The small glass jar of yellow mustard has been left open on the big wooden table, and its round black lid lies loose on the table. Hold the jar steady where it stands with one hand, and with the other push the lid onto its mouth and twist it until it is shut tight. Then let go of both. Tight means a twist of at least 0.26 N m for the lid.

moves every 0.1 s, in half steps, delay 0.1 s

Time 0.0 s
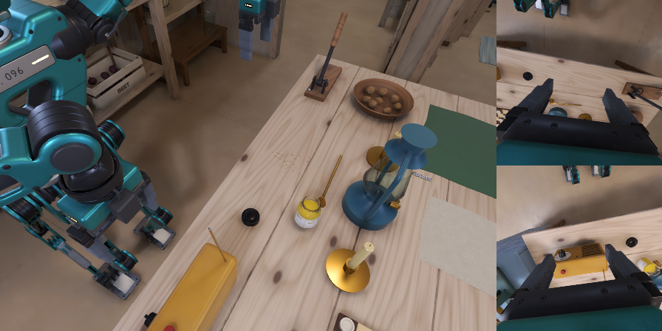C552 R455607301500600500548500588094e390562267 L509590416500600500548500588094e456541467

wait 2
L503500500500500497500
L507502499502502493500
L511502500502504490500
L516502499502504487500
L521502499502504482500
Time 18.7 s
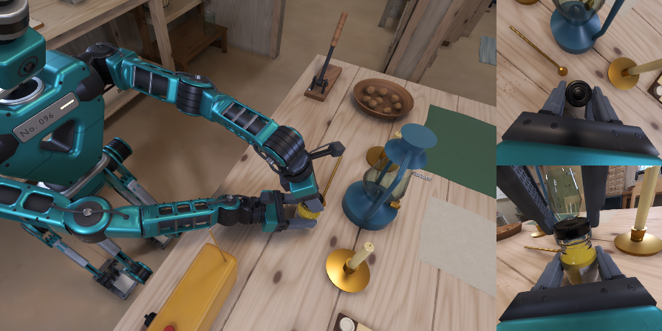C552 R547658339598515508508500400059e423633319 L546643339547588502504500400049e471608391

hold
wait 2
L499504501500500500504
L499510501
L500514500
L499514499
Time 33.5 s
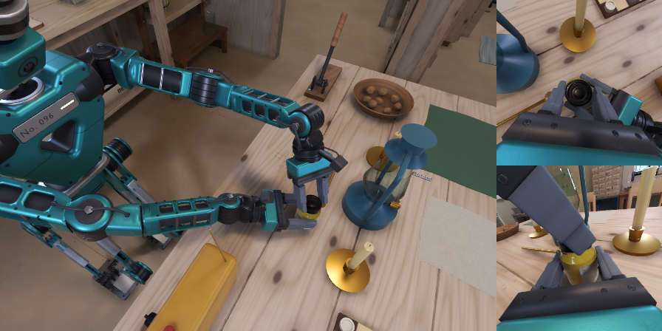C552 R547658339599516506506500400062e423633320 L545647338519588457408500460055e478613405

hold
L499500499
hold
R497498500500500500519 L500498500
R483494499 L498486507
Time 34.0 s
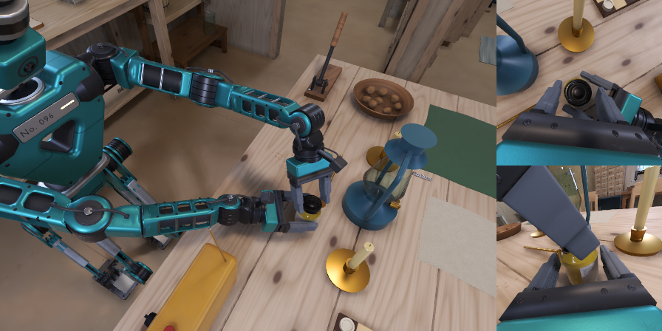C552 R547658339598516508508500400084e423633318 L545647337518588456408500462064e477613405

R465492497 L495470515500500500508
R445490494 L491454522
R432486495 L489444529
R421484494 L486436532500500500506
R412480494 L486430535e506482527
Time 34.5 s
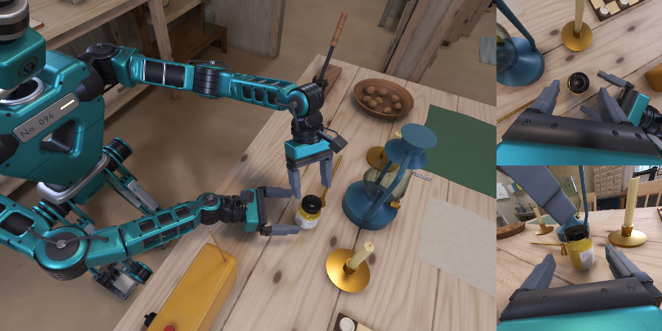C552 R531655338598516507507500400094e416630295 L542634344518588456408500462078e480610413

R420482496 L488436531
R442488496 L492454524
R469492499 L494474514
R489496500 L497490506
L500498500501500501503
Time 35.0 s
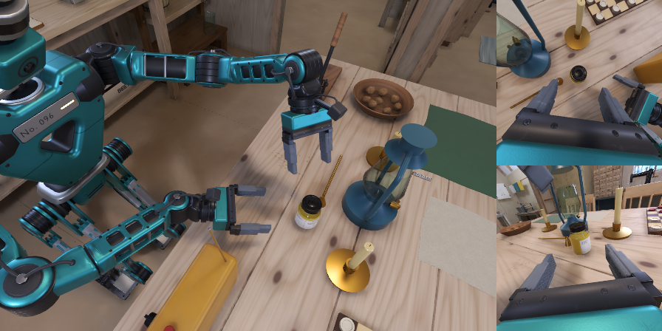C552 R517652337598516507508500400094e410629284 L540623349518588456408500462078e480607417

hold
L500500500500500500500
hold
hold
hold
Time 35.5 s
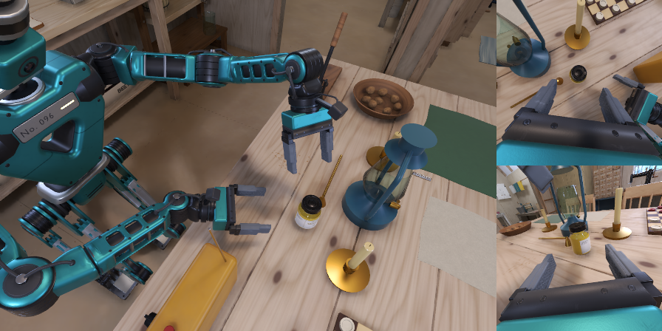C552 R517652337598516508508500400094e410629284 L540623349518588457408500462081e480607417

hold
hold
hold
hold
hold
